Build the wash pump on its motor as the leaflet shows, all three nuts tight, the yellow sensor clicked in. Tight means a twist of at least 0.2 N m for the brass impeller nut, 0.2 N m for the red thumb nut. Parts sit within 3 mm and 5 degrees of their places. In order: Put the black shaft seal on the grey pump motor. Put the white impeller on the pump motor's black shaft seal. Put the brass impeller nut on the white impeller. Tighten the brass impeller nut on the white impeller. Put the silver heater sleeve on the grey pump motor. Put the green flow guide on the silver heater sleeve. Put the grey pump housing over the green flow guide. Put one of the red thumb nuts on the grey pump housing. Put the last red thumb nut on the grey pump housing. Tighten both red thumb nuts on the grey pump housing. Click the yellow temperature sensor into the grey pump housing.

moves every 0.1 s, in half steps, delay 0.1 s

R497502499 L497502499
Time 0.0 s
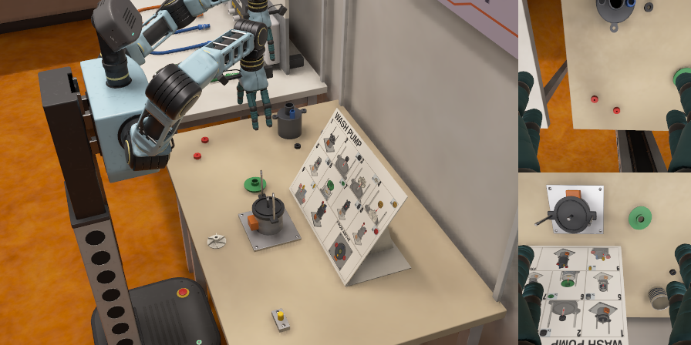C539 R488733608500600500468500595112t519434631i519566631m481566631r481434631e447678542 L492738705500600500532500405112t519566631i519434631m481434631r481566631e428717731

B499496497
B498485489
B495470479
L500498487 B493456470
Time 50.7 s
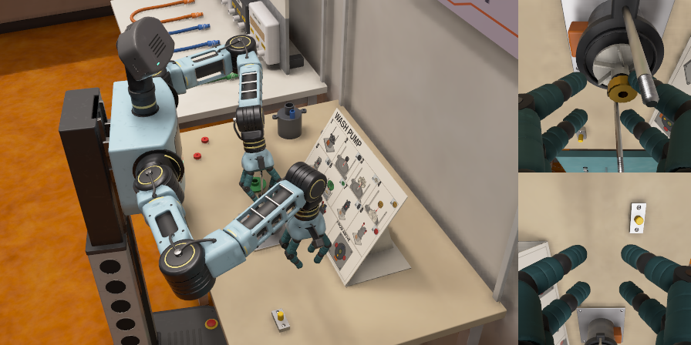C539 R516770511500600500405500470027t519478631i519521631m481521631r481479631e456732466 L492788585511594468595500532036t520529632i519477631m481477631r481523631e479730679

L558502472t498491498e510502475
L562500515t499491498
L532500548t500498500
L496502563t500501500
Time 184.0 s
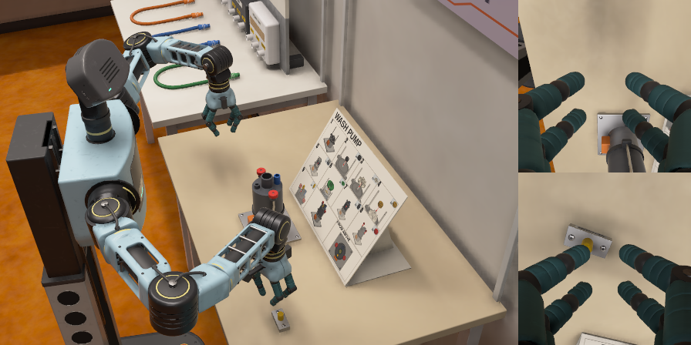C539 R497799506500600501439499579023t519481631i519520631m481520631r481481631e450734447 L463769643500600500595500531032t519524631i519476631m481475631r481525631e403729689

R498516469
R497510486
hold
hold
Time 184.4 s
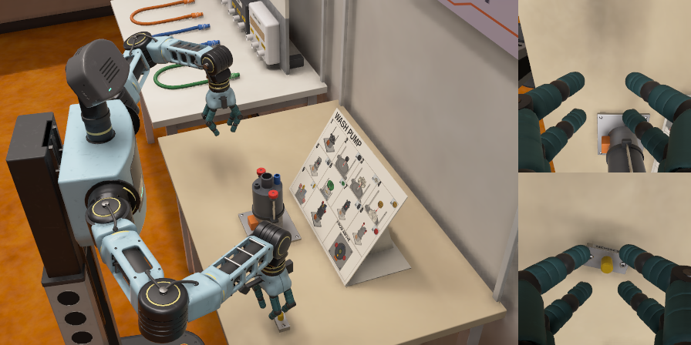C539 R497801500500600500446500584023t519481631i519520631m481520631r481481631e445736444 L463769643500600500595500531032t519524631i519476631m481475631r481525631e403729689

hold
hold
R498504501
R498506501 L498506501
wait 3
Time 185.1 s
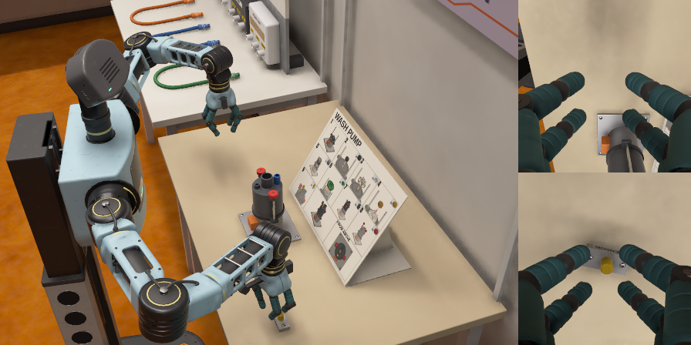C539 R497802500500600500446500584023t519481631i519520631m481520631r481481631e446736444 L463770644500600500595500531032t519524631i519476631m481475631r481525631e403729689

R499518503
R499534504e510500503
R499548504499502498500e511502507
R499550503
R496546501
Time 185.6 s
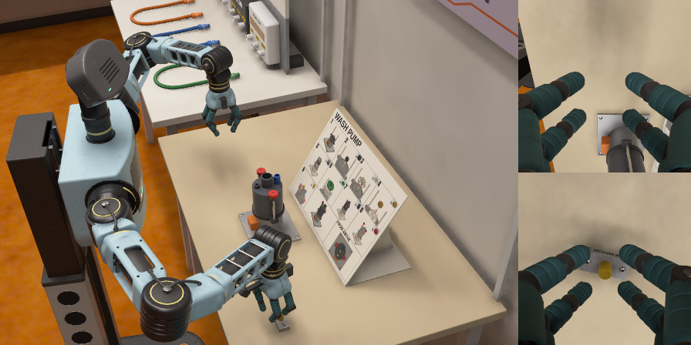C539 R497806501500600500446500584023t519481631i519520631m481520631r481481631e447736445 L463770644500600500595500531032t519524631i519476631m481475631r481525631e403729689

R496538501
R498524501
hold
hold
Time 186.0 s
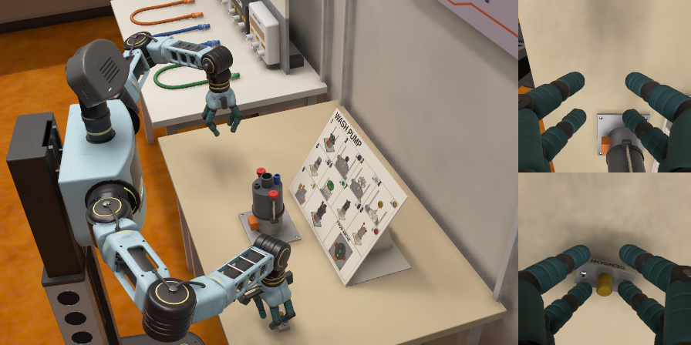C539 R497812501500600500446500584023t519481631i519520631m481520631r481481631e448737446 L463770644500600500595500531032t519524631i519476631m481475631r481525631e403729689

hold
Rt500505500i500494500m500494500r500504500
R498504501500502500500
Rt500505500i500494500m500494500r500504500
Rt500505500i500494500m500494500r500504500
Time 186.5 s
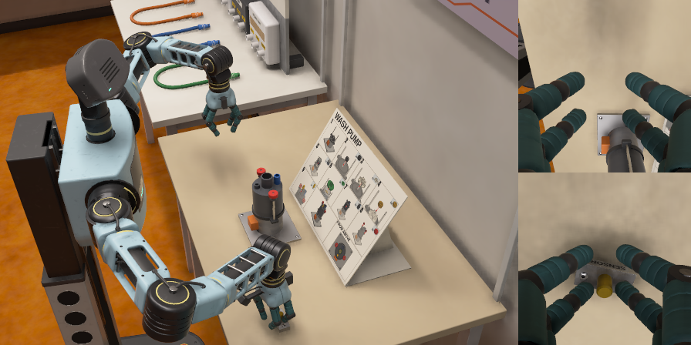C539 R497812501500600500446500584015t519484631i519516631m481516631r481483631e448737446 L463770644500600500595500531032t519524631i519476631m481475631r481525631e403729689

Rt500505500i500494500m500494500r500504500
Rt500505500i500494499m500499499r500499500
Rt500505500i500494500m500500499r500499500
Rt500505500i500495500
